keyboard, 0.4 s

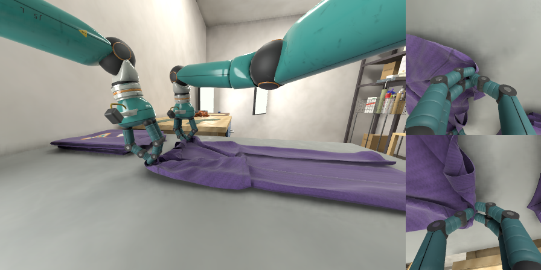R -68 129 547, 5 98 17, -89 -3 45, 0, tips 0 -8 142, 12 10 144, -12 8 144. L -135 128 324, 21 98 3, -97 20 10, 0, tips 0 2 141, 12 -6 144, -12 -2 144. Base. Head -26 12. Camera 163, 0 21 98, 100 0 0

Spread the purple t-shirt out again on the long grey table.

R> a5 f2 w2 z11 thumb 0 -34 18 index 0 28 12 middle 0 28 12 L> a7 f2 z6 thumb 0 36 19 index 0 -30 13 middle 0 -31 13
